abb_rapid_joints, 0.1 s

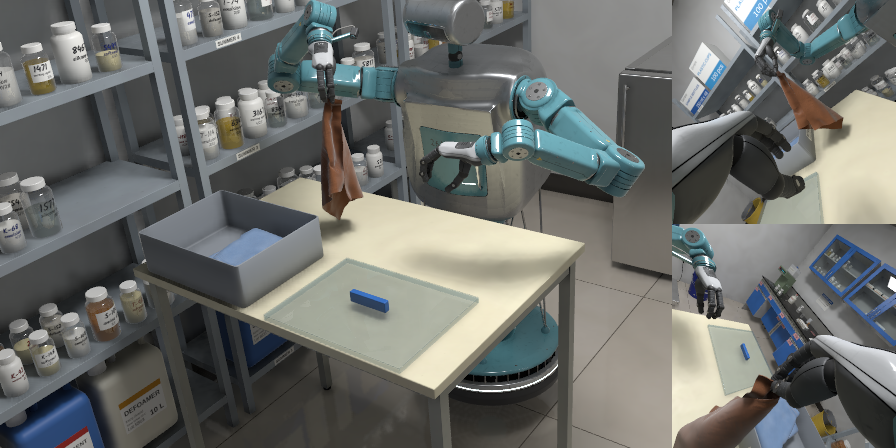R joints 118 47 -53 114 92 -91 36, 466 -147 380, 15 11 -98, 81 56 18, 0, tips 19 46 122, 24 54 125, 5 48 122. L joints 63 59 -29 111 118 -64 -37, 483 175 221, 11 -48 -87, -20 84 -50, 39, tips 15 -20 125, 22 -74 126, 4 -74 126. Torso joints 200. Base. Camera 1858 1116 953, -66 -61 -44, -63 76 -12
T_ROB_R: MoveAbsJ [118.3,47.2,-52.6,114.1,92.2,-90.7,36.5], vmax, fine, tool0;
T_ROB_R: g_MoveTo 0.0;
T_ROB_R: Set_thumb [19.4,45.7,121.9];
T_ROB_R: Set_index [24.1,54.4,125.4];
T_ROB_R: Set_middle [4.8,48.1,122.0];
T_ROB_L: MoveAbsJ [62.8,59.3,-29.4,111.4,118.1,-63.6,-36.7], vmax, fine, tool0;
T_ROB_L: g_MoveTo 39.4;
T_ROB_L: Set_thumb [15.1,-20.0,124.6];
T_ROB_L: Set_index [21.5,-74.3,125.7];
T_ROB_L: Set_middle [3.8,-74.3,125.9];
Set_torso [200.0];
Set_base [0.0,0.0,0.0];

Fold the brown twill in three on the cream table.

T_ROB_R: MoveAbsJ [118.4,47.1,-52.6,113.9,92.3,-90.7,36.6], vmax, fine, tool0;
T_ROB_R: Set_thumb [18.8,66.3,111.5];
T_ROB_R: Set_index [19.1,34.9,116.1];
T_ROB_R: Set_middle [4.9,44.8,120.1];
T_ROB_L: MoveAbsJ [62.9,59.2,-29.5,111.4,118.0,-63.7,-36.5], vmax, fine, tool0;
T_ROB_L: g_MoveTo 39.7;
T_ROB_L: Set_thumb [15.4,-20.4,124.7];
T_ROB_L: Set_index [21.5,-74.4,125.7];
T_ROB_L: Set_middle [3.8,-74.4,125.9];
Set_base [0.2,0.0,0.0];
